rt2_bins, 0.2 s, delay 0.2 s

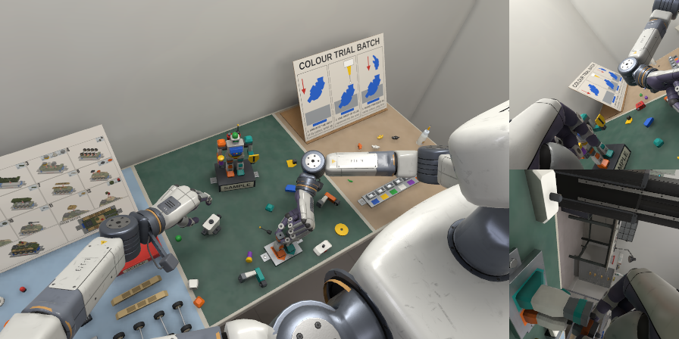R 364 14 91, -1 87 -50, -100 -1 0, 6, tips 19 31 124, 16 59 126, 6 45 63, -10 43 56, -22 42 51. L 463 204 233, 17 -47 -87, -30 81 -50, 22, tips 15 -21 124, 15 -73 126, 6 -44 74, -10 -40 66, -21 -39 59. Base. Camera 40 340 960, 51 -34 -79, -50 -87 5

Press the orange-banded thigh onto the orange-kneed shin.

0 127 128 127 130 118 138 255 127 128 129 128 128 128 128 128 127 128 128 128 128 128 128 128 128 128 128 128 128 195 128 128 128 128 128 128 128 128 128 128 128 128 128 128 128 128 128 128
